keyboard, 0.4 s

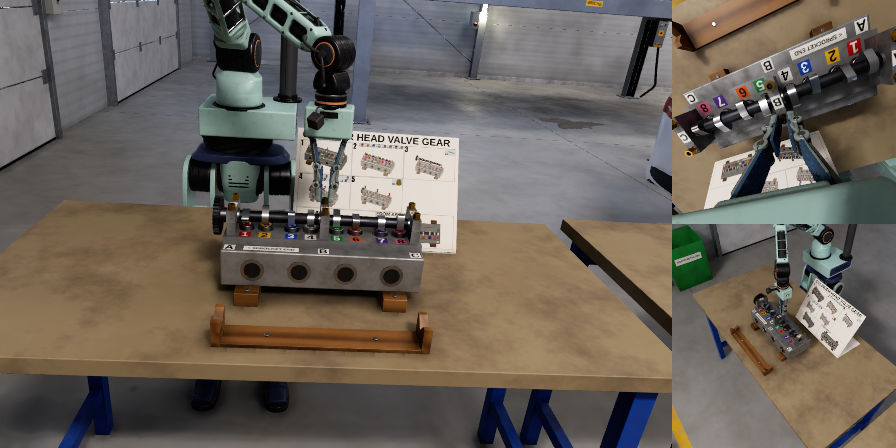R 4 384 1063, 1 100 0, -100 1 6, 12. Base. Camera 1387, 3 39 92, 100 -7 0

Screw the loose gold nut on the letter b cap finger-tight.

> e50 x5
